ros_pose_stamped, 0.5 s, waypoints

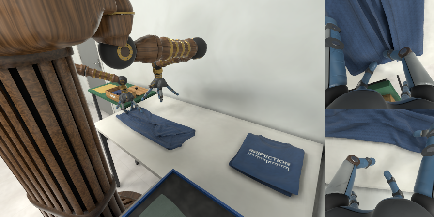R 709 -142 149, 0 0 -100, 88 48 0, 43, tips 0 -31 179, 146 0 158, 0 31 179, -145 0 159. L 682 159 22, -1 -4 -100, -99 14 0, 33, tips 0 28 179, 137 0 165, 0 -25 178, -139 0 163. Base. Camera -422 -579 694, 83 31 -47, 31 -95 -8
right_pose: {position: {x: 0.7093, y: -0.1422, z: 0.1489}, orientation: {x: 0.511, y: 0.860, z: 0.000, w: 0.001}}
right_gripper: {position: 0.0425}
right_thumb: {thumb_x: 0.0000, thumb_y: -0.0311, thumb_z: 0.1789}
right_index: {index_x: 0.1456, index_y: 0.0000, index_z: 0.1579}
right_middle: {middle_x: 0.0004, middle_y: 0.0310, middle_z: 0.1791}
right_ring: {ring_x: -0.1448, ring_y: 0.0000, ring_z: 0.1587}
left_pose: {position: {x: 0.6821, y: 0.1592, z: 0.0224}, orientation: {x: 0.657, y: -0.754, z: 0.011, w: 0.014}}
left_gripper: {position: 0.0330}
left_thumb: {thumb_x: 0.0000, thumb_y: 0.0275, thumb_z: 0.1785}
left_index: {index_x: 0.1371, index_y: 0.0000, index_z: 0.1652}
left_middle: {middle_x: -0.0002, middle_y: -0.0251, middle_z: 0.1775}
left_ring: {ring_x: -0.1393, ring_y: 0.0000, ring_z: 0.1633}
base: {forward: 0.0000, left: 0.0000, turn_left: 0.000}

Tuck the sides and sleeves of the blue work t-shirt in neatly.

right_pose: {position: {x: 0.7091, y: -0.1419, z: 0.1498}, orientation: {x: 0.511, y: 0.860, z: 0.000, w: 0.001}}
right_thumb: {thumb_x: 0.0000, thumb_y: -0.0312, thumb_z: 0.1789}
right_index: {index_x: 0.1462, index_y: 0.0000, index_z: 0.1579}
right_middle: {middle_x: 0.0004, middle_y: 0.0311, middle_z: 0.1791}
right_ring: {ring_x: -0.1463, ring_y: 0.0000, ring_z: 0.1576}
left_pose: {position: {x: 0.6819, y: 0.1589, z: 0.0227}, orientation: {x: 0.660, y: -0.751, z: 0.012, w: 0.014}}
left_gripper: {position: 0.0467}
left_thumb: {thumb_x: 0.0000, thumb_y: 0.0312, thumb_z: 0.1778}
left_index: {index_x: 0.1447, index_y: 0.0000, index_z: 0.1591}
left_middle: {middle_x: -0.0001, middle_y: -0.0307, middle_z: 0.1773}
left_ring: {ring_x: -0.1437, ring_y: 0.0000, ring_z: 0.1596}
base: {forward: -0.0001, left: 0.0000, turn_left: -0.001}
